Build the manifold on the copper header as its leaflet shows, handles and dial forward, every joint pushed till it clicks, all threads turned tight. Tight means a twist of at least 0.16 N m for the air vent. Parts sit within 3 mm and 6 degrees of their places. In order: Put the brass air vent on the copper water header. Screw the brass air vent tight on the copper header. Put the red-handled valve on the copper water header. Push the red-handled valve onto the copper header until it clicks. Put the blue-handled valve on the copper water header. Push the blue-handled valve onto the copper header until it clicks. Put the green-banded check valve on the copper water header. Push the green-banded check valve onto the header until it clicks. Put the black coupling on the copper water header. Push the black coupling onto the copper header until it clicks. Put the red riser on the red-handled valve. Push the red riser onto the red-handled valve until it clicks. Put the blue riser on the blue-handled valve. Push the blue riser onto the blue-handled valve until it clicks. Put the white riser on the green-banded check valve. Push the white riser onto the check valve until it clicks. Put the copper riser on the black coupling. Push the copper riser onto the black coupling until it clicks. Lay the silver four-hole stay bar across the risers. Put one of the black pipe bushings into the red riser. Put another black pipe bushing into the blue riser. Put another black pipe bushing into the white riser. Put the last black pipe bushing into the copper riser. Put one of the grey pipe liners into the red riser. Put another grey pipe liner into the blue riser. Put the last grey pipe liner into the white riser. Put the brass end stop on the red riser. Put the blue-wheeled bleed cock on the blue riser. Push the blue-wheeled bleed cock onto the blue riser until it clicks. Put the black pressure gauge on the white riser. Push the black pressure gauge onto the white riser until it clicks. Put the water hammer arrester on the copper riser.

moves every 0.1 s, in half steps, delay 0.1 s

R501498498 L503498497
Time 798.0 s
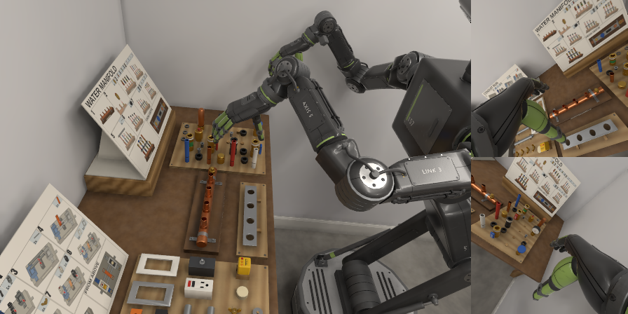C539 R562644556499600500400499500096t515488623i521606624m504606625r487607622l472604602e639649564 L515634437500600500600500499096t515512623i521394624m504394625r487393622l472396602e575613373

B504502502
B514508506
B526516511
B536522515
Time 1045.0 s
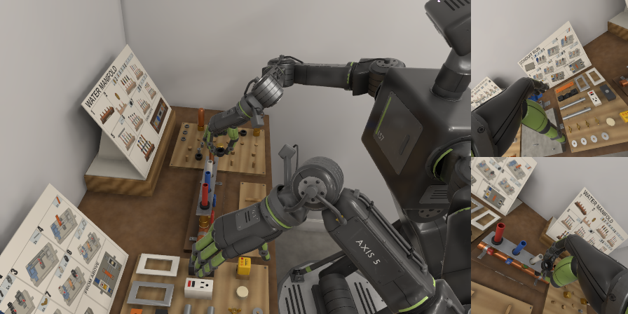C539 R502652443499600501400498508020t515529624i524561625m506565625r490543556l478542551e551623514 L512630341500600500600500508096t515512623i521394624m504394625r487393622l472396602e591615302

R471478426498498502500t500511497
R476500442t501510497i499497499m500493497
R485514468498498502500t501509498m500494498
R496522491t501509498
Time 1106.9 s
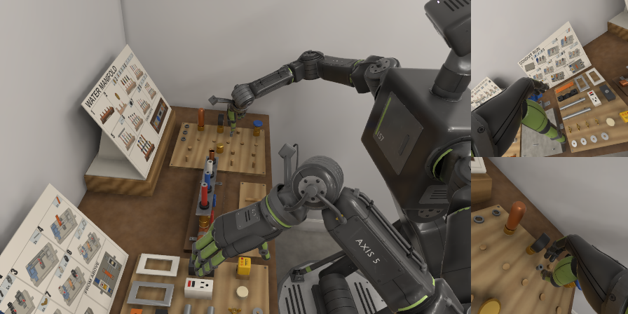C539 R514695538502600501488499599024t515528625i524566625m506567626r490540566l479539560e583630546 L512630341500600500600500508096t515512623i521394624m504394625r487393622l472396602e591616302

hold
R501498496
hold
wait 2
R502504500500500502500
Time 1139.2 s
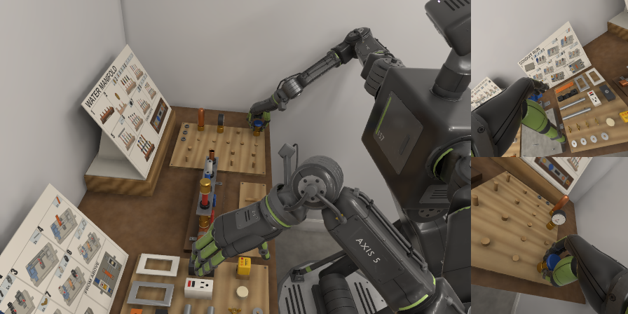C539 R540698542499600500403499525016t515530624i524560625m506563625r490540563l479539557e626611559 L512630342500600500600500508096t515512623i521394624m504394625r487393622l472396602e591615302

Rr500500497l500500498
Rr500500497l500500498
R502496500
R502488500t500510498r500501498l500501498
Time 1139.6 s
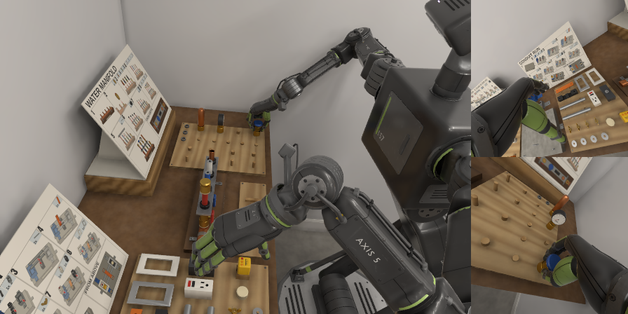C539 R540698542499600500403499525016t515530624i524560625m506563625r490540559l479540553e626611559 L512630342500600500600500508096t515512623i521394624m504394625r487393622l472396602e591615302

R502478498
R502470498
R502466498r499501499l500501499
R498454488
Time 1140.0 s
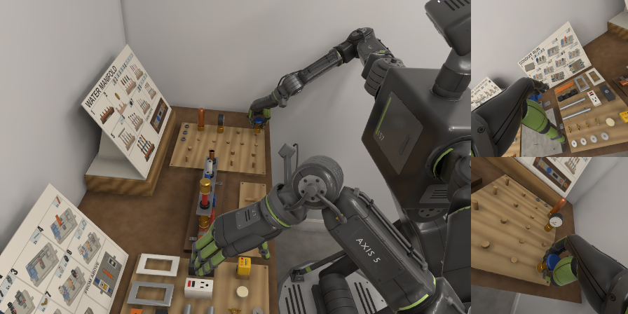C539 R540694542498600500403499525016t515530624i524560625m506562625r490541557l479541552e628610559 L512630342500600500600500508096t515512623i521394624m504394625r487393622l472396602e591615302

R493444473t501513496m500492497r500501499
R481444445502498500500t501514496i499493498r500501499
R470450420t502516495i499492498m499491497r500502499
R465454407
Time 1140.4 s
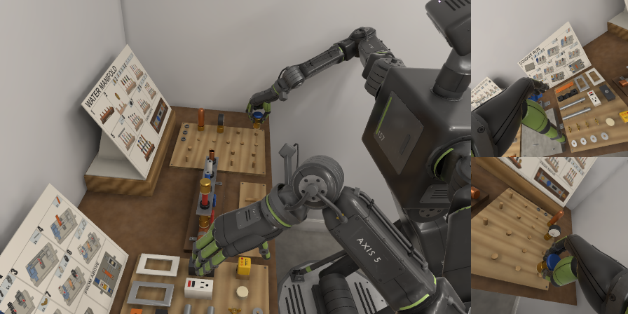C539 R538685536499600500403499525016t515530624i524560625m507562625r490542556l478542551e628610559 L512630342500600500600500508096t515512623i521394624m504394625r487393622l472396602e591615302

R464458403500500502500
R464458403502498502500m500491496
R466458403
R467458405
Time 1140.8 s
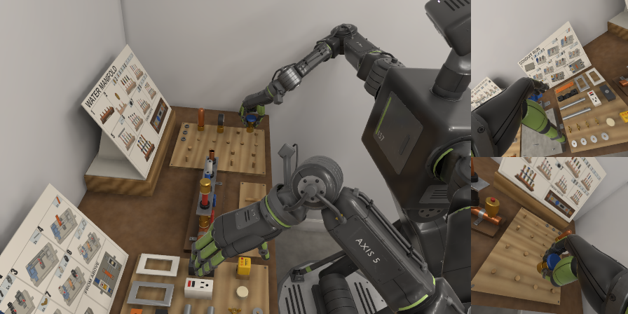C539 R530676515498600501403498524015t515531624i524559625m505562626r490543556l478542551e610608559 L511630341500600500600500508096t515512623i521394624m504394625r487393622l472396602e591615302

R465458405500498502500e391474467 Le500502500
R467458405e391468455
R465458407502498502500
R465460405
